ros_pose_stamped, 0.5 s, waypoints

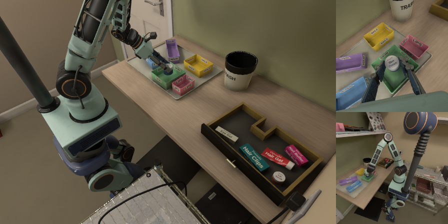R 468 56 95, 55 -34 -77, -52 -86 1, 46. Base. Camera -81 -650 712, 41 54 -73, 75 -65 -7
pose: {position: {x: 0.4680, y: 0.0558, z: 0.0946}, orientation: {x: 0.905, y: -0.252, z: 0.329, w: 0.094}}
gripper: {position: 0.0464}
base: {forward: 0.0000, left: 0.0000, turn_left: 0.000}

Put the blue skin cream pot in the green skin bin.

pose: {position: {x: 0.4671, y: 0.0566, z: 0.0607}, orientation: {x: 0.906, y: -0.252, z: 0.328, w: 0.091}}
gripper: {position: 0.0616}
base: {forward: -0.0005, left: 0.0009, turn_left: 0.001}
